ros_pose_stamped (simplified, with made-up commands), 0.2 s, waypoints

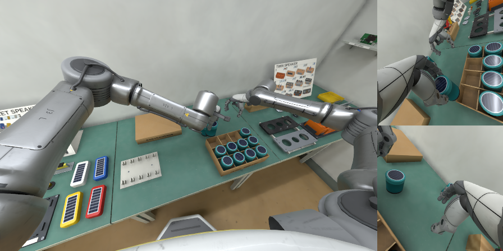R 682 -366 126, -1 0 -100, 86 52 -1, 68, tips 12 9 134, 26 92 136, 8 93 136, -11 44 70. L 558 -196 174, 0 0 -100, -82 57 0, 49, tips 13 -16 134, 26 -82 136, 6 -82 136, -12 -47 60. Base. Camera 135 -14 654, 66 -9 -74, -14 -99 0
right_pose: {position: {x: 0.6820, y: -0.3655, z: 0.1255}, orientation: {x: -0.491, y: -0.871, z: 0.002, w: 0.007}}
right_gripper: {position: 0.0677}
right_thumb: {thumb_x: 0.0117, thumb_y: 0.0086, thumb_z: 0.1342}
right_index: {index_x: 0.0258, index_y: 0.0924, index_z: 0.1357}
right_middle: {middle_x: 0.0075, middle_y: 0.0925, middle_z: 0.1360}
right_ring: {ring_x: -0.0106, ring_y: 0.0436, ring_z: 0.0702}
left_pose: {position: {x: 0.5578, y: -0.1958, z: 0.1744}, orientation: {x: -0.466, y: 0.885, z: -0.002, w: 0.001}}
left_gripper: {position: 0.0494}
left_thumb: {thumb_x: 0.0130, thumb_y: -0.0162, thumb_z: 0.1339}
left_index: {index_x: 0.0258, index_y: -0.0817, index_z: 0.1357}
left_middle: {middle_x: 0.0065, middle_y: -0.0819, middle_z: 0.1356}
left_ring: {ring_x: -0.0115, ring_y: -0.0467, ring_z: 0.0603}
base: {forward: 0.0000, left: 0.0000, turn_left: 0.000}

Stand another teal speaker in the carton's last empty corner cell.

right_pose: {position: {x: 0.7342, y: -0.3495, z: 0.1262}, orientation: {x: -0.561, y: -0.828, z: 0.002, w: -0.002}}
right_gripper: {position: 0.0679}
right_thumb: {thumb_x: 0.0117, thumb_y: 0.0088, thumb_z: 0.1342}
right_index: {index_x: 0.0258, index_y: 0.0926, index_z: 0.1357}
right_middle: {middle_x: 0.0075, middle_y: 0.0919, middle_z: 0.1360}
right_ring: {ring_x: -0.0107, ring_y: 0.0435, ring_z: 0.0705}
left_pose: {position: {x: 0.5237, y: -0.2092, z: 0.1605}, orientation: {x: -0.465, y: 0.885, z: 0.000, w: 0.000}}
left_gripper: {position: 0.0345}
left_thumb: {thumb_x: 0.0140, thumb_y: -0.0345, thumb_z: 0.1310}
left_index: {index_x: 0.0246, index_y: -0.0727, index_z: 0.1344}
left_middle: {middle_x: 0.0065, middle_y: -0.0730, middle_z: 0.1330}
left_ring: {ring_x: -0.0115, ring_y: -0.0468, ring_z: 0.0603}
